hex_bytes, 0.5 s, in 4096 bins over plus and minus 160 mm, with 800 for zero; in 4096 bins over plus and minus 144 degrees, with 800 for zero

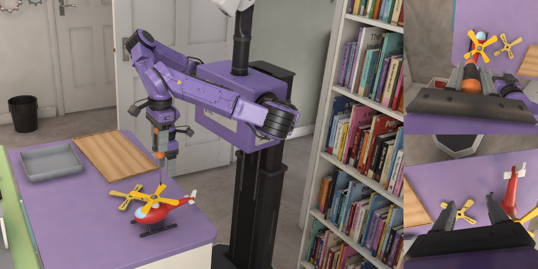R -94 806 1362, 0 100 -1, 54 -1 -84, 64. L -100 616 1178, 0 100 0, -49 0 87, 31. Base. Camera 939, 2 44 90, 100 -4 0

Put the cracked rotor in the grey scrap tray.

41A5E39E380180282A51F800800800800800800C86800800800
